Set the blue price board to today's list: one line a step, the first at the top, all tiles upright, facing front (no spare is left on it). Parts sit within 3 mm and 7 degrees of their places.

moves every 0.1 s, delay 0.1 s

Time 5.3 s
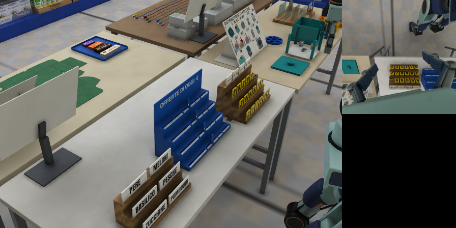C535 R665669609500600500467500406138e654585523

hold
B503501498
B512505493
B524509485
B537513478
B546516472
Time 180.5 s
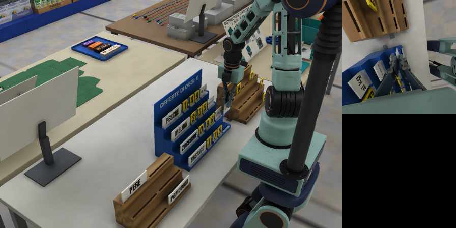C535 R564733590500600500582499443003e591591548

R498526489
R499525495
R500519499
R500511500
R500504500
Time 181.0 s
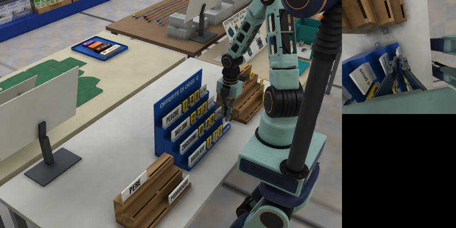C535 R563745586500600499582499443003e587596556

hold
hold
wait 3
R500501500
R500502501
R500503501
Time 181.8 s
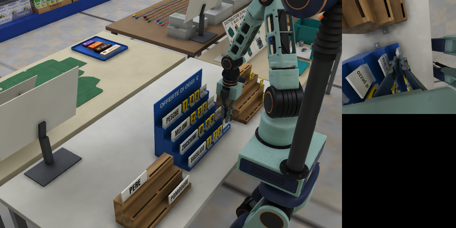C535 R563746586500600499582500443003e586597556

R500504500
R500505500
R500506500
R500506500
R500505500
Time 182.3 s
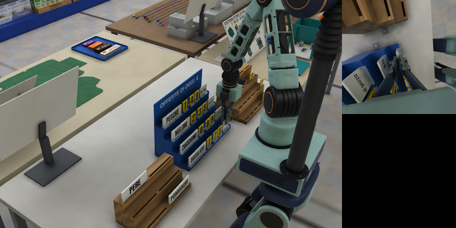C535 R563749586500600499582500443003e585598558

R500503500
R500502500500500500510
R500501500500500500508
hold
hold
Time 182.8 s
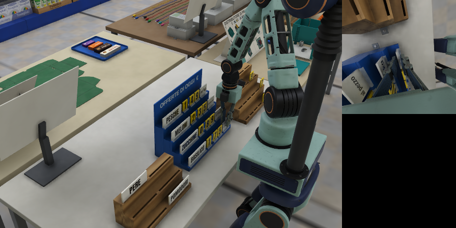C535 R563750586500600499582500443014e584599559

hold
hold
R500491500
R500481500
R500473500
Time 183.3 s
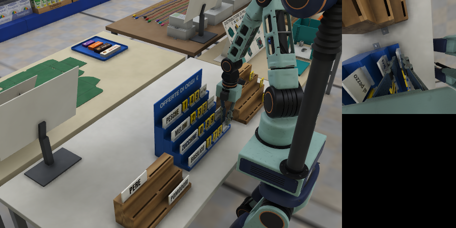C535 R563746586500600500582500443014e586597556

R501469500
R510468500
R520470501499500500540
R527472503499500500540
R532473504500500500540
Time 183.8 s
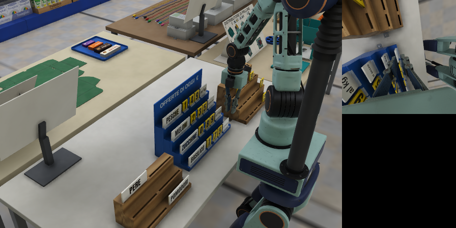C535 R570730587500600500582500443024e594588541

R534476503500500500540
R533480503499500500534
R528485503
R524488503
R514493501
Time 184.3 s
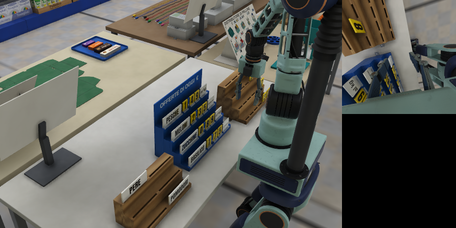C535 R586719588500600499582500443071e598585530

hold
hold
hold
hold
hold
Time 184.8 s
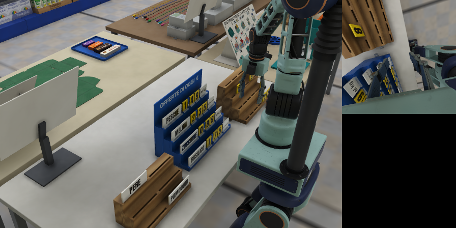C535 R587719588500600499582499443071e598584530

hold
hold
hold
hold
hold
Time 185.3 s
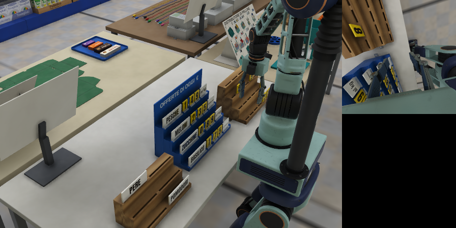C535 R587719588500600499582499443071e598584530

hold
hold
hold
hold
hold
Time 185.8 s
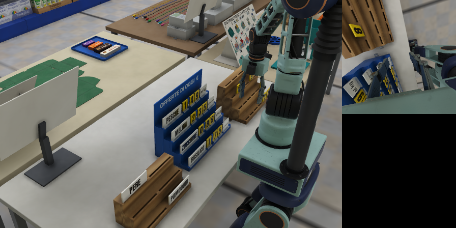C535 R587719588500600499582499443071e598584530

done
